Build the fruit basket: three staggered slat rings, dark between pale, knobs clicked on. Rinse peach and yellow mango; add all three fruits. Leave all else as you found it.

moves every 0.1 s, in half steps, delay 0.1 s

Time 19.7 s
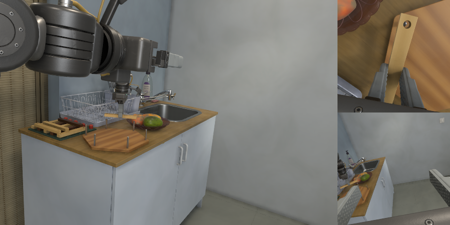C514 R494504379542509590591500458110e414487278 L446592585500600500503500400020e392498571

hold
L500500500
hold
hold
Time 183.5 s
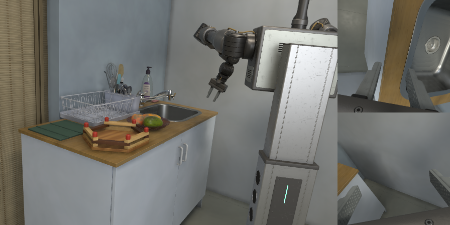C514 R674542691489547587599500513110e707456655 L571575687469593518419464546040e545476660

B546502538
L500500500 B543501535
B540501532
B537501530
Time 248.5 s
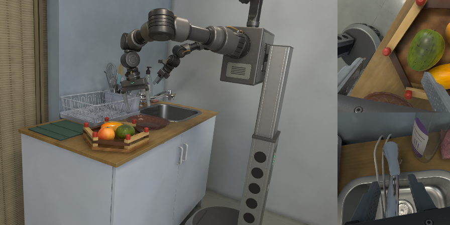C514 R480566748446581522538500593046e571482750 L472570555524597496404524514094e492479516

hold
L500502498
hold
hold
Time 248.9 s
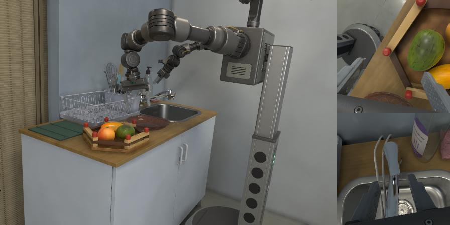C514 R480566748446581522538500593046e571482750 L472570554524597496404524514094e492479515

hold
hold
hold
hold
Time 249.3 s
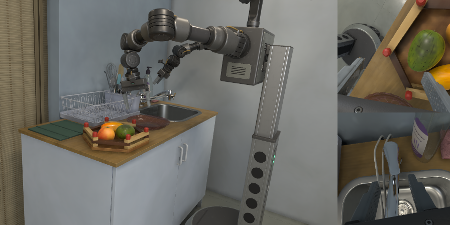C514 R480566748446581522538500593046e571482750 L472570554524597496404524514094e492479515

hold
hold
hold
hold
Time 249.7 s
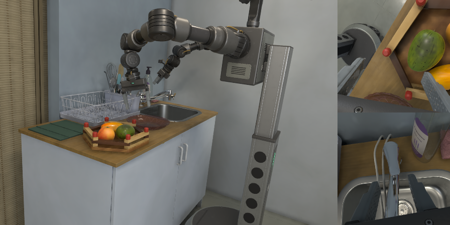C514 R480566748446581522538500593046e571482750 L472570554524597496404524514094e492479515

hold
hold
hold
hold
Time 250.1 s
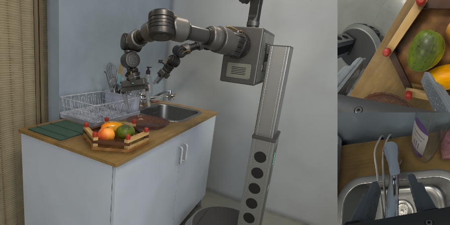C514 R480566748446581522538500593046e571482750 L472570554524597496404524514094e492479515

hold
hold
hold
hold
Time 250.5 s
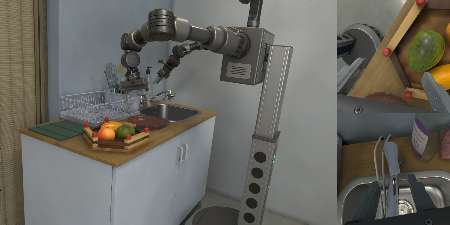C514 R480566748446581522538500593046e571482750 L472570554524597496404524514094e492479515

done
